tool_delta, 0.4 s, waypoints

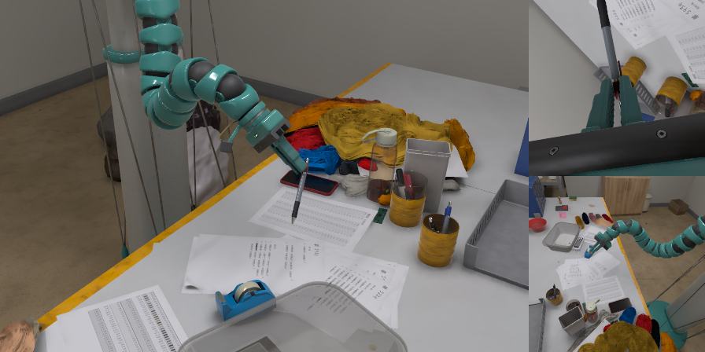R 81 590 1070, 69 66 -30, -32 65 69, 9. Camera 1586, 1 50 87, 100 -2 0

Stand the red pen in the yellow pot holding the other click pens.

R411456566506488561491
